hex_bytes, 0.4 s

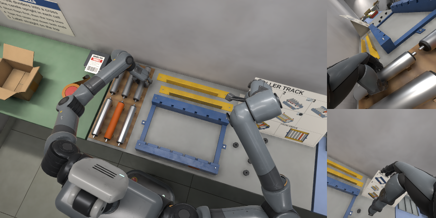R 293 764 331, 0 100 0, 46 0 89, 96, tips 17 -13 122, 29 106 123, 6 107 125, -18 107 121. L -129 1193 620, 0 100 0, -95 0 30, 31, tips 17 -24 123, 26 -72 124, 6 -72 124, -13 -40 59. Base. Camera 1221, -1 93 36, 100 1 0

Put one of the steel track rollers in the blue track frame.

80080080080080080000080080080080080080080080080080080080086C6FE509800800800D5780080D801800800800800800800800800800800800800
